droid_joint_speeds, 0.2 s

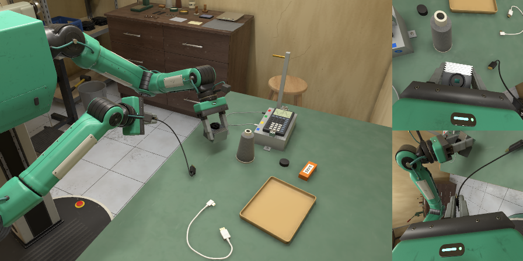R joints 57 0 -69 101 -116 55 60, 433 290 959, -5 84 -53, 42 -46 -78, 8. L joints 10 48 5 108 -120 81 -3, 583 453 872, 52 -23 -82, -29 -95 8, 60. Torso joints 593. Camera 1063 -295 1501, -50 65 -57, 79 61 0

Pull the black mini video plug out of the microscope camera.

[0.17, 0.18, 0.00, -0.04, 0.66, 0.12, -0.98, 1.00, -0.12, -0.09, -0.05, -0.18, -0.22, -0.29, -0.45, 0.55, 0.005]
